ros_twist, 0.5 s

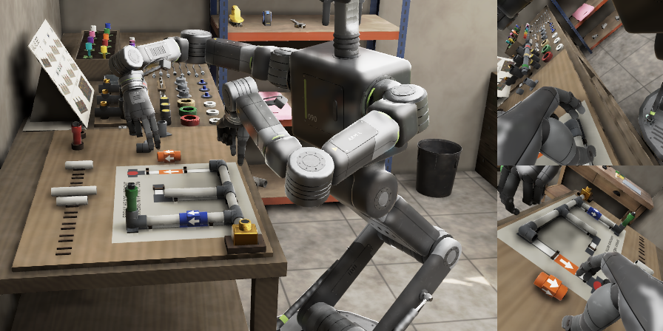R 424 -310 935, -16 5 -98, 32 95 0, 66, tips 15 6 125, 24 88 126, 6 88 125, -10 40 66, -22 39 59. L 276 -112 927, 0 0 -100, 43 90 0, 52, tips 14 -13 124, 24 -81 126, 6 -80 125, -10 -40 66, -22 -39 59. Base. Camera 1195 1227 1571, -54 -75 -38, -82 57 2

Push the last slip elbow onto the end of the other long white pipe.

right_twist: {linear: {x: -0.024, y: -0.094, z: -0.015}, angular: {x: -0.02, y: -0.24, z: 0.80}}
right_gripper: {position: 0.069}
right_thumb: {thumb_x: 0.000, thumb_y: 0.000, thumb_z: 0.000}
right_index: {index_x: 0.000, index_y: 0.000, index_z: 0.000}
right_middle: {middle_x: 0.000, middle_y: 0.000, middle_z: 0.000}
right_ring: {ring_x: 0.000, ring_y: 0.000, ring_z: 0.000}
right_little: {little_x: 0.000, little_y: 0.000, little_z: 0.000}
left_twist: {linear: {x: 0.115, y: 0.207, z: -0.010}, angular: {x: 0.00, y: 0.00, z: 0.00}}
left_gripper: {position: 0.052}
left_thumb: {thumb_x: 0.000, thumb_y: 0.000, thumb_z: 0.000}
left_index: {index_x: 0.000, index_y: 0.000, index_z: 0.000}
left_middle: {middle_x: 0.000, middle_y: 0.000, middle_z: 0.000}
left_ring: {ring_x: 0.000, ring_y: 0.000, ring_z: 0.000}
left_little: {little_x: 0.000, little_y: 0.000, little_z: 0.000}
cmd_vel: {linear: {x: 0.000, y: 0.000}, angular: {z: 0.000}}
